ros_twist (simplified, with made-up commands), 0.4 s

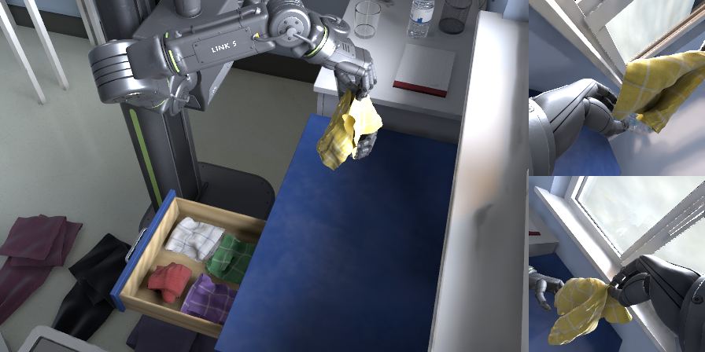R 511 -248 581, 17 5 -98, 94 30 18, 0, tips 13 38 102, 18 48 105, 3 46 104, -10 43 102, -23 44 92. L 506 -194 378, -34 -93 14, -94 34 0, 22, tips 13 -22 104, 18 -58 105, 3 -55 105, -10 -55 103, -23 -57 91. Base. Camera 606 -992 1217, -23 60 -77, 95 32 -3

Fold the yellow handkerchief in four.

right_twist: {linear: {x: 0.000, y: 0.000, z: 0.000}, angular: {x: 0.00, y: 0.00, z: 0.00}}
right_gripper: {position: 0.000}
right_thumb: {thumb_x: 0.000, thumb_y: 0.000, thumb_z: 0.000}
right_index: {index_x: 0.000, index_y: 0.000, index_z: 0.000}
right_middle: {middle_x: 0.000, middle_y: 0.000, middle_z: 0.000}
right_ring: {ring_x: 0.000, ring_y: 0.000, ring_z: 0.000}
right_little: {little_x: 0.000, little_y: 0.000, little_z: 0.000}
left_twist: {linear: {x: 0.000, y: 0.000, z: 0.000}, angular: {x: 0.00, y: 0.00, z: 0.00}}
left_gripper: {position: 0.010}
left_thumb: {thumb_x: 0.000, thumb_y: -0.008, thumb_z: 0.000}
left_index: {index_x: 0.000, index_y: 0.008, index_z: 0.000}
left_middle: {middle_x: 0.000, middle_y: 0.014, middle_z: 0.000}
left_ring: {ring_x: 0.000, ring_y: 0.017, ring_z: 0.000}
left_little: {little_x: 0.000, little_y: 0.011, little_z: 0.000}
cmd_vel: {linear: {x: 0.000, y: 0.000}, angular: {z: 0.000}}
